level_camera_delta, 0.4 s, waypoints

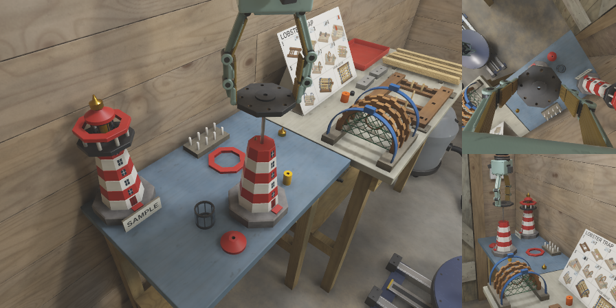R 69 327 584, 0 100 0, -100 0 -5, 115. Camera 664, 0 64 77, 100 0 0

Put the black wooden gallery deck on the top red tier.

R499540499500500500476
